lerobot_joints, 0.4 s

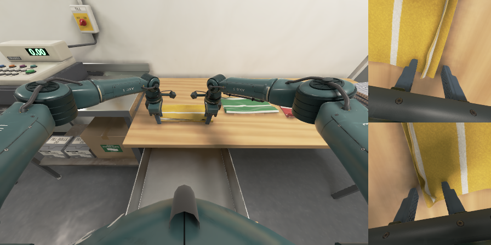R joints 91 17 -109 58 -82 68 -49, 614 -119 842, 13 5 -99, 99 -1 13, 43. L joints 89 17 -105 56 -83 70 -52, 616 128 843, 10 -4 -99, -99 0 -10, 43. Torso joints 349. Base. Head 0 43. Camera 112 0 1282, 73 0 -68, 0 -100 0
{"right_j1.pos": 91.0, "right_j2.pos": 16.8, "right_j3.pos": -108.8, "right_j4.pos": 58.3, "right_j5.pos": -82.1, "right_j6.pos": 67.5, "right_j7.pos": -48.8, "right_grip.pos": 39, "left_j1.pos": 89.4, "left_j2.pos": 17.3, "left_j3.pos": -105.5, "left_j4.pos": 56.3, "left_j5.pos": -83.5, "left_j6.pos": 70.5, "left_j7.pos": -51.7, "left_grip.pos": 39, "t1.pos": 349.2, "forward.pos": 0.0, "left.pos": 0.0, "turn_left.pos": 0.0, "pan.pos": 0.1, "tilt.pos": 43.1}

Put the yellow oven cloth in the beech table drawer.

{"right_j1.pos": 90.8, "right_j2.pos": 16.6, "right_j3.pos": -108.7, "right_j4.pos": 57.9, "right_j5.pos": -82.1, "right_j6.pos": 67.5, "right_j7.pos": -49.0, "right_grip.pos": 39, "left_j1.pos": 89.1, "left_j2.pos": 17.2, "left_j3.pos": -105.5, "left_j4.pos": 56.1, "left_j5.pos": -83.6, "left_j6.pos": 70.3, "left_j7.pos": -51.8, "left_grip.pos": 39, "t1.pos": 349.2, "forward.pos": -0.1, "left.pos": 0.0, "turn_left.pos": 0.0, "pan.pos": 0.1, "tilt.pos": 43.1}
